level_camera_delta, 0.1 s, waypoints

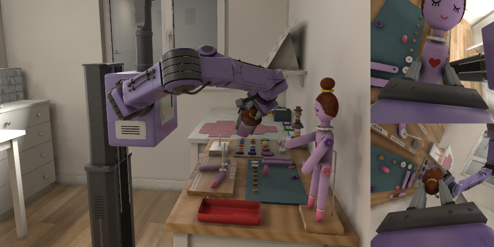R 242 188 1199, -6 53 85, -50 -75 43, 33. L 232 278 1346, -37 65 -67, -92 -36 16, 51. Base. Camera 438, 0 19 98, 100 2 0

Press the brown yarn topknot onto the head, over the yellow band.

R500501499500500500527 L500500500500500500490 B500500500
